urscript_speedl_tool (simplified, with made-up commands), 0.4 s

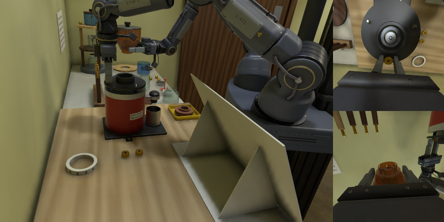R -164 208 1091, -85 0 -53, 53 0 -85, 79. L -187 263 809, 0 100 0, 29 0 -96, 28. Base. Camera 470, 3 42 91, 100 -7 0

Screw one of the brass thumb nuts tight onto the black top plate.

right: speedl(in_tool([0.000, 0.000, 0.001, 0.00, 0.00, 0.00]), a=5)
right: rq_move(75)
left: speedl(in_tool([-0.040, 0.000, 0.000, 0.00, 0.00, 0.00]), a=5)
left: rq_move(190)
set_base([0.000, 0.000, 0.000])
